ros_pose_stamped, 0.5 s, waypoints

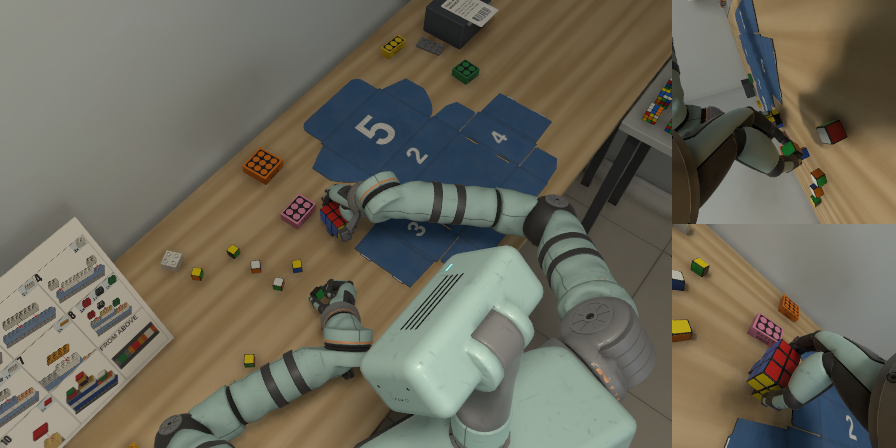R 596 -115 45, 1 3 -100, 100 10 1, 52, tips 10 8 104, 21 73 105, 7 73 105. L 471 1 49, 73 34 -59, -39 92 6, 7, tips 14 -25 104, 14 -51 105, 6 -38 53. Base. Camera -49 246 1185, 47 -26 -84, -49 -87 -1
right_pose: {position: {x: 0.5964, y: -0.1152, z: 0.0454}, orientation: {x: -0.672, y: -0.741, z: -0.014, w: 0.005}}
right_gripper: {position: 0.0523}
right_thumb: {thumb_x: 0.0105, thumb_y: 0.0082, thumb_z: 0.1044}
right_index: {index_x: 0.0206, index_y: 0.0727, index_z: 0.1053}
right_middle: {middle_x: 0.0066, middle_y: 0.0733, middle_z: 0.1054}
left_pose: {position: {x: 0.4709, y: 0.0008, z: 0.0490}, orientation: {x: -0.162, y: 0.878, z: 0.115, w: 0.436}}
left_gripper: {position: 0.0070}
left_thumb: {thumb_x: 0.0140, thumb_y: -0.0248, thumb_z: 0.1040}
left_index: {index_x: 0.0137, index_y: -0.0510, index_z: 0.1048}
left_middle: {middle_x: 0.0058, middle_y: -0.0378, middle_z: 0.0526}
base: {forward: 0.0000, left: 0.0000, turn_left: 0.000}

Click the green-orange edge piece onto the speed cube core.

right_pose: {position: {x: 0.5957, y: -0.1119, z: 0.0419}, orientation: {x: -0.672, y: -0.740, z: -0.016, w: 0.004}}
right_gripper: {position: 0.0728}
right_thumb: {thumb_x: 0.0123, thumb_y: -0.0056, thumb_z: 0.1033}
right_index: {index_x: 0.0200, index_y: 0.0846, index_z: 0.1053}
right_middle: {middle_x: 0.0056, middle_y: 0.0852, middle_z: 0.1055}
left_pose: {position: {x: 0.4655, y: -0.0353, z: 0.0122}, orientation: {x: -0.172, y: 0.867, z: 0.092, w: 0.458}}
left_gripper: {position: 0.0088}
left_thumb: {thumb_x: 0.0140, thumb_y: -0.0236, thumb_z: 0.1041}
left_index: {index_x: 0.0137, index_y: -0.0520, index_z: 0.1049}
left_middle: {middle_x: 0.0058, middle_y: -0.0378, middle_z: 0.0525}
base: {forward: 0.0000, left: -0.0001, turn_left: 0.000}
